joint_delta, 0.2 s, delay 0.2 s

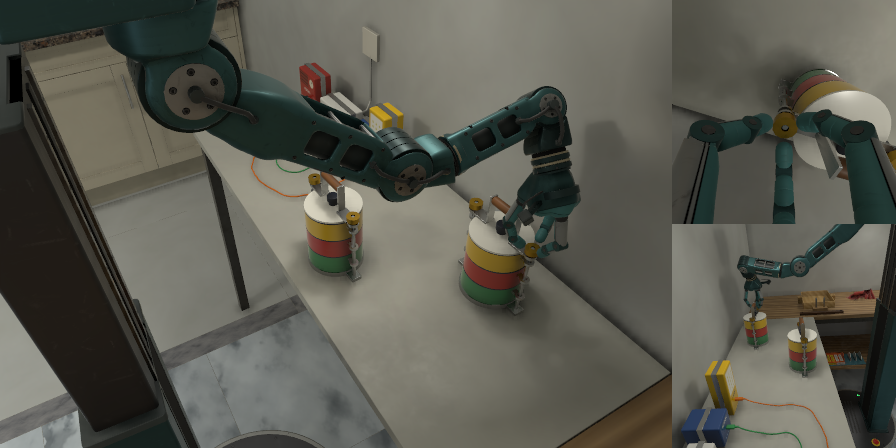R joints 1 46 56 -41 -103 -94, 607 -78 191, 0 0 -100, 10 99 0, 28, tips 0 -22 151, 20 12 151, -19 11 151. Torso joints 836. Base. Camera 8 -565 860, 30 69 -66, 90 -43 -4

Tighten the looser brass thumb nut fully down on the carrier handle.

R481498665537463253510t500496501i504502501m496502501 B500500500
